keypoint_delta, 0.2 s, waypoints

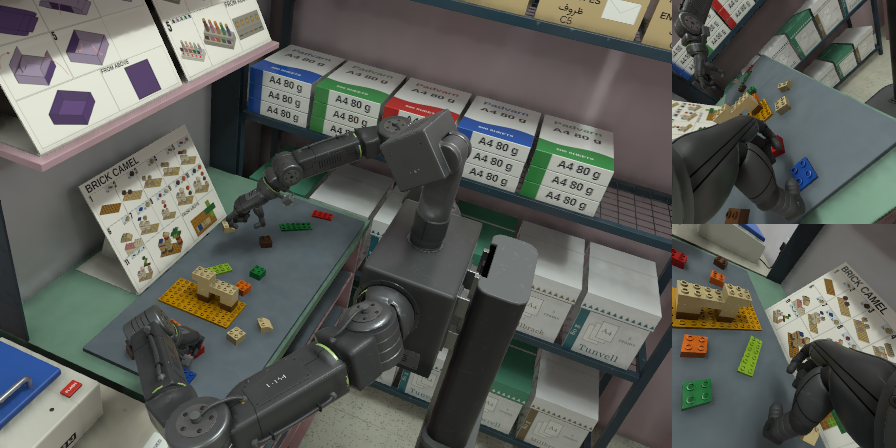R -112 908 1281, -1 100 -1, -97 -1 -25, 26, tips 13 13 91, 13 66 91, 5 36 62, -8 34 56, -18 32 50. L -177 968 854, 0 100 0, -39 0 -92, 26, tips 13 -13 91, 13 -66 91, 5 -36 62, -9 -34 55, -17 -33 50. Base. Camera 1024, 8 56 83, 99 -14 0

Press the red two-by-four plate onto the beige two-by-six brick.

R540510570504500476496500524t500500500i500501500m500500500r500500499l500500499 L500500500498500496502500504t500500500i499499500m500500500r500501500l500500500 B500501500
